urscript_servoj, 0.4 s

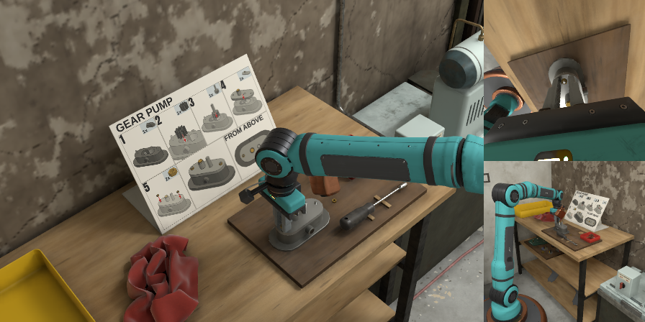R joints -6 7 98 0 75 118, 721 64 77, -1 0 -100, 93 -37 -1, 16. Camera 241 895 1190, 42 -60 -69, -85 -52 -7
servoj([-0.0971, 0.1274, 1.7081, -0.0009, 1.3100, 2.0519])
rq_move(217)

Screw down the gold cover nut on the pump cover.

servoj([-0.0989, 0.1255, 1.7094, -0.0058, 1.3033, 0.9643])
